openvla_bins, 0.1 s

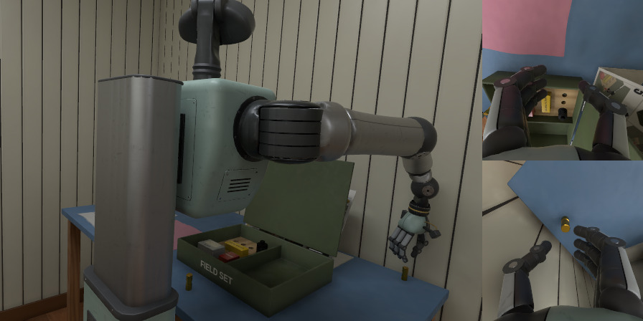R 551 308 1027, -10 96 25, -97 -3 -25, 36, tips 0 -27 145, 23 26 147, 0 26 147, -23 26 146. L -93 165 1248, -6 99 11, 71 -3 70, 50, tips 0 35 145, 23 -33 147, 0 -33 147, -23 -33 146. Base. Camera 1266, 7 -99 -11

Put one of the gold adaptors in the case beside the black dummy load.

126 131 127 128 128 128 73 128 128 128 128 128 128 128 128 128 128 128 128 128 128 128 128 128 128 101 128 128 128 128 128 128 128 128 128 128 128 128 128 128 128
